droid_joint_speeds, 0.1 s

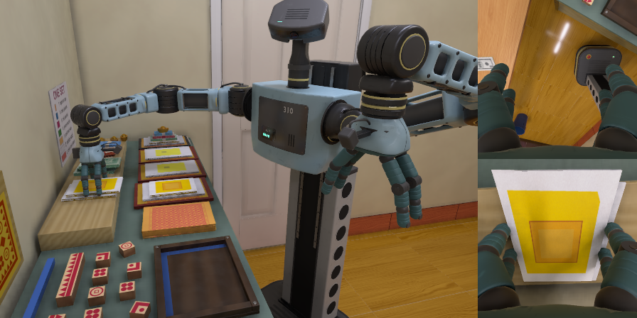R joints 88 54 -90 71 89 -88 -47, 554 -380 21, 0 0 -100, 44 90 0, 111, tips 19 -63 131, 19 64 131, -19 64 131, -19 -64 131. L joints 11 113 8 103 -63 104 -75, 367 435 235, 0 0 -100, 0 -100 0, 112, tips 19 66 131, 19 -66 131, -19 -66 131, -19 66 131. Torso joints 621. Base. Camera 829 676 472, -60 -73 -34, -78 63 1

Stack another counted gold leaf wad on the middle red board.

[0.05, 0.05, 0.02, 0.06, 0.01, -0.07, 0.01, 0.14, 0.000, 0.000, 0.000, 0.000, 0.000, 0.000, 0.000, 0.000, 0.000, 0.000, 0.000, 0.000, 0.00, 0.00, 0.00, 0.00, 0.00, 0.00, 0.00, 0.00, 0.000, 0.000, 0.000, 0.000, 0.000, 0.000, 0.000, 0.000, 0.000, 0.000, 0.000, 0.000, 0.000, 0.000, 0.000, 0.00]
